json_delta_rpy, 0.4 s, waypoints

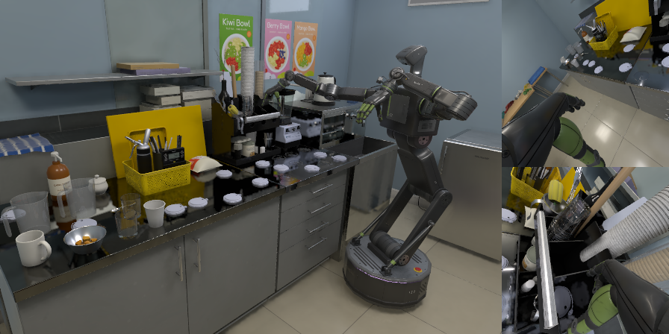R 628 -584 332, 1 -14 -99, 96 -26 5, 67, tips 14 -9 123, 15 101 125, 6 44 70, -10 41 62, -22 40 56. L 427 227 390, 0 0 -100, -100 0 0, 96, tips 15 12 123, 21 -106 124, 4 -106 125, -13 -107 122, -28 -104 102. Base. Camera 1381 1592 707, -26 -91 -33, -96 27 2

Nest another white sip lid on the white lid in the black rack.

{"right": {"position": {"x": -43.0, "y": 86.7, "z": -2.9}, "rotation": {"roll": -2.0, "pitch": -12.0, "yaw": 2.1}, "thumb": {"thumb_x": 0.7, "thumb_y": 0.9, "thumb_z": 1.1}, "index": {"index_x": 0.0, "index_y": 0.5, "index_z": 0.1}, "middle": {"middle_x": 0.0, "middle_y": -0.1, "middle_z": 3.5}, "ring": {"ring_x": 0.1, "ring_y": -1.1, "ring_z": 3.5}, "little": {"little_x": 0.8, "little_y": -0.7, "little_z": 2.9}}, "left": {"position": {"x": -0.5, "y": -1.3, "z": 0.4}}, "base": {"forward": 0.0, "left": -0.1, "turn_left": 0.0}}
